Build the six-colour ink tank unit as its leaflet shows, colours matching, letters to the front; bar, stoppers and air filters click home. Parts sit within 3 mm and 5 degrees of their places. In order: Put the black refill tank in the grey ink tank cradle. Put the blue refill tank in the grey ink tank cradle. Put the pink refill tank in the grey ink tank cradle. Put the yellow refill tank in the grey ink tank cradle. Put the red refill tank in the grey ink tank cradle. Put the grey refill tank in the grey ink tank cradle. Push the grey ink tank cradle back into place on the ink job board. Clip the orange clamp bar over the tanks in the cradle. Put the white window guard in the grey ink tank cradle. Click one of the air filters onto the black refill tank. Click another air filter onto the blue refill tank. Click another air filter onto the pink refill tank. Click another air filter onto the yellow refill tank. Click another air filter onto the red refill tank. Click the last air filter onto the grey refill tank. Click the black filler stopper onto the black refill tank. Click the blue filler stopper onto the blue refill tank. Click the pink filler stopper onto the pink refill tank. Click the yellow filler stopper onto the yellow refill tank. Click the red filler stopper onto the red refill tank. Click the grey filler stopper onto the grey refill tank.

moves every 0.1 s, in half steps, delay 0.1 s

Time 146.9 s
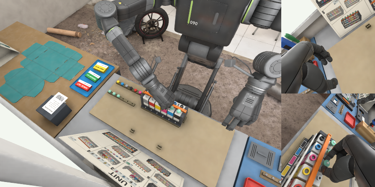C556 R517662342501600499584499446004t515533624i516559625m507545563r490543556l478541551e456595418 L571641313500600500554500584040t515481624i524426625m506426625r490459566l478461559e664584336

hold
R499506504t501509497i501491497
R499502504t501500500i500499500
R499498504t500499500i500501500
R499492504t500499500i500502500
R499474504t500498500i500502500e501478499
R492456506500504500500
R463454520499522501500
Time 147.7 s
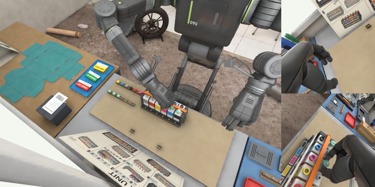C556 R516660342501600500584500446008t515531624i516562625m507545563r490543556l478541551e456593418 L571641313500600500554500584040t515481624i524426625m506426625r490459566l478461559e664584336

R430466537500542500500i499502500m500498503r500499502l500499501
R404480549500554500500t500499500m500499503r500498506l501498506
R396494552500560500500m500499507r500498506e467462594
R396500552500562500500i500501500r500499503l500499502e474468592
R397500550500562500500r500500502l500500502e478478594
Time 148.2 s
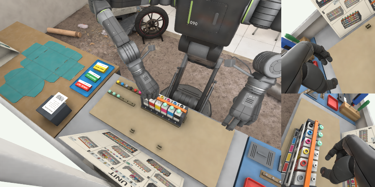C556 R498653351500600500559500419010t515530624i515564625m507544567r490541562l479539556e448584436 L571641313500600500554500584040t515481624i524426625m506426625r490459566l478461559e664585336

R396498552500562500500m499500502r500500502e484488591
R396498552501562499500m499500502e488500586
R396500552501562499500m500500502r500500502l500500502e492504582
R400504550501560501500m500500502r500500502
R411526545501552501500m500500502
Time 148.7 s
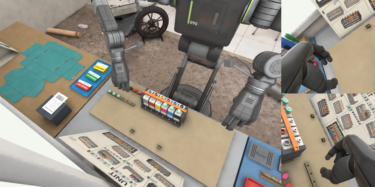C556 R470653365501600499506499400010t515529624i515565625m506543572r490541564l479539558e443581460 L571641313500600500554500584040t515481624i524426625m506426625r490459566l478461559e664585336

R427554535501544501500
R458588520501526501500
R486604506
R500598500e497540469
R503580500e498532473
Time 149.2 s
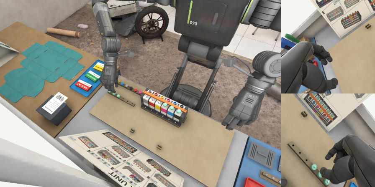C556 R455670372500600500475500403010t515529624i515565625m506543574r490541566l478539560e442590466 L571641313500600500554500584040t515481624i524426625m506426625r490459566l478461559e664585336

R501552501
R501528501
R500510500
R501502501
hold
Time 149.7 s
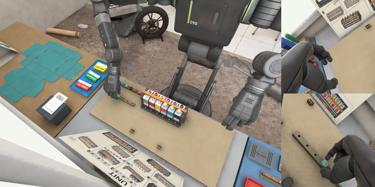C556 R455683372500600500475500403010t515529624i515565625m506543574r490541566l478539560e442596462 L571641313500600500554500584040t515481624i524426625m506426625r490459566l478461559e664584336

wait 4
R501498499
hold
hold
hold
R501500501t500504500i500495500
R501502501
